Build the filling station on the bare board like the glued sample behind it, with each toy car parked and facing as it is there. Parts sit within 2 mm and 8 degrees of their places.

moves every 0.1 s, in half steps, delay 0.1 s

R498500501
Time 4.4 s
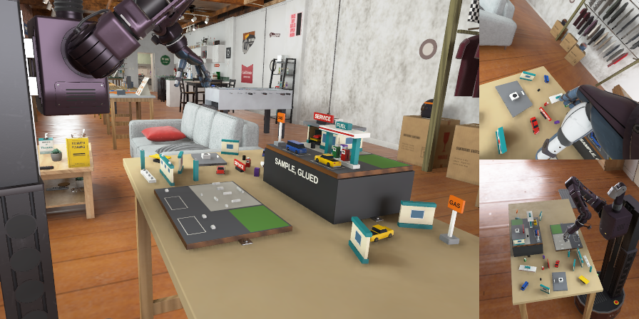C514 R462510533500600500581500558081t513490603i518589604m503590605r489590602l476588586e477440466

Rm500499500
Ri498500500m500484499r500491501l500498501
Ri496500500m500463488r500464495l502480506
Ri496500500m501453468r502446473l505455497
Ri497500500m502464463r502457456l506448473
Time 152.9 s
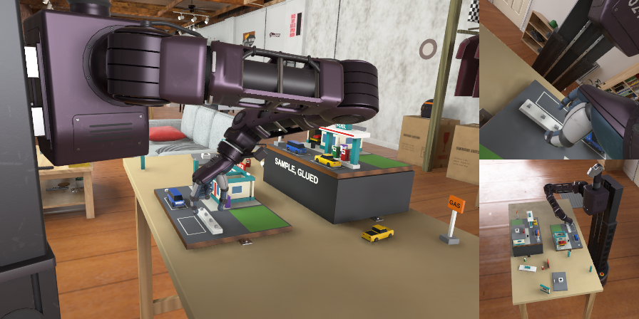C514 R486571427501600499407500462026t512513604i513568605m506536562r491534555l482533549e543506389

R578448495500528500500
R594460495500540500500
R601476495500548500500
R604486496500550500500
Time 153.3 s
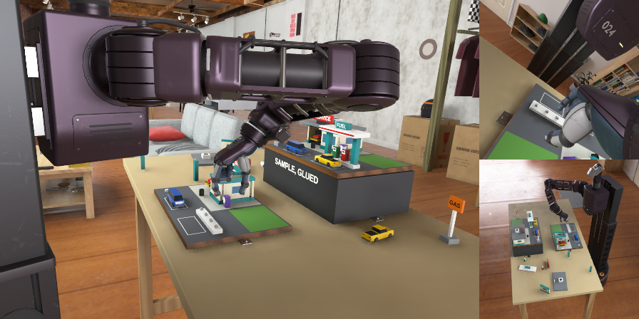C514 R499561426500600500402500478025t512513604i513566605m506536562r491534555l482534549e544500376

R605492495500552500500
R605496495500552500500
R607500494499552498500
R607500494499552498500
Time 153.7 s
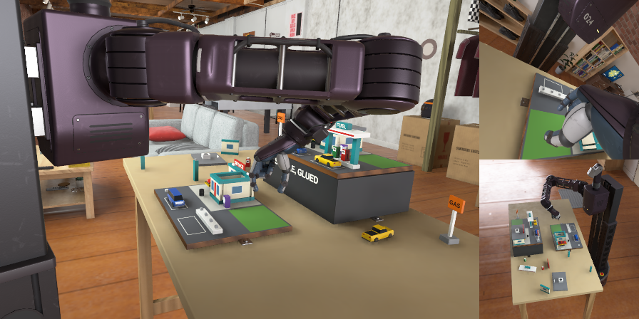C514 R520559425499600500401499512025t512513604i513566605m506536562r491534555l482534549e544500362

R605500495499552498500
R605498495502552499500e498488480
R603500494502552499500
R605500495501552497500
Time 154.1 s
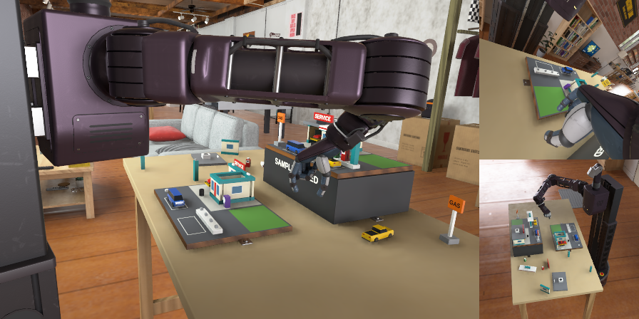C514 R541559424499600500411499546025t512513604i513566605m506536562r491534555l482534549e542500356

R603506494499550498500
R604508496499550498500
R599514496499548498500
R590520497499542498500
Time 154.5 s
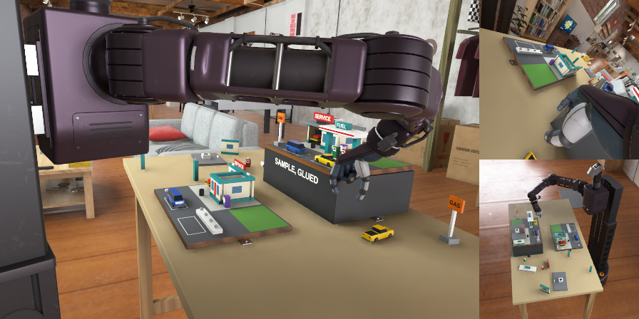C514 R561560422499600500432499573025t512513604i513566605m506536562r491534555l482534549e542501356

R570526497501530497500
R543532499501516497500e505514525
R523528501501508497500
R510518501
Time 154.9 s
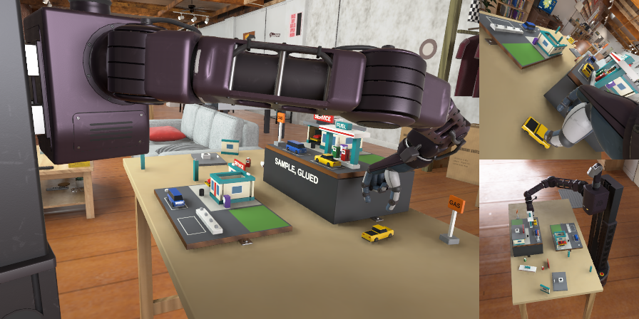C514 R576565421499600500449499586025t512513604i513566605m506536562r491534555l482534549e543504360

R503506501
R498502501
hold
hold
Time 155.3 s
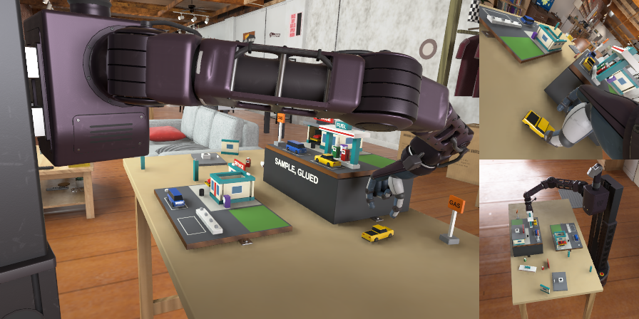C514 R578568421500600500450500587025t512513604i513566605m506536562r491534555l482534549e543505362

hold
hold
hold
R496496500
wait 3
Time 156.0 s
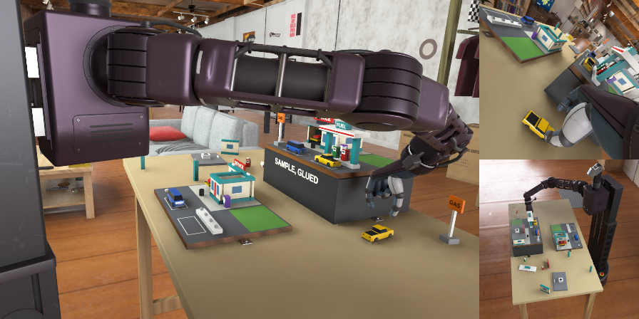C514 R578567421500600500450500587025t512513604i513566605m506536562r491534555l482534549e543505361

R498522501498500501500
R498546501
R497556499
R497546499
R496532500
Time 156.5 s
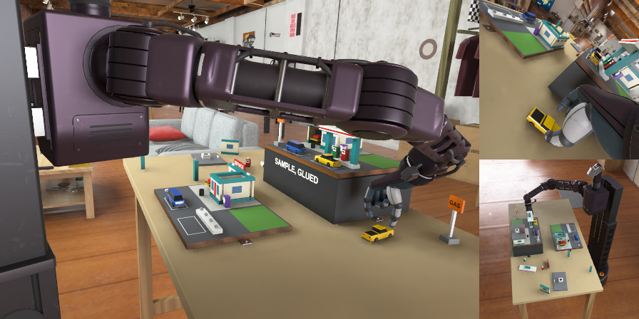C514 R578574421500600500450500587025t512513604i513566605m506536562r491534555l482534549e543509364

R497520502
R498510501
R498506501
R497502499
